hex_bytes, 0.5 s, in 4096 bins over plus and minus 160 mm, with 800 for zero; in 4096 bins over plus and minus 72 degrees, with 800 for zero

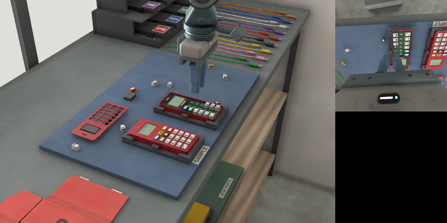R 69 486 814, 0 100 0, -42 0 -91, 19. Camera 556, 0 57 82, 100 0 0

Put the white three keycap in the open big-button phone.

3F95AC8787FA7FE788D32
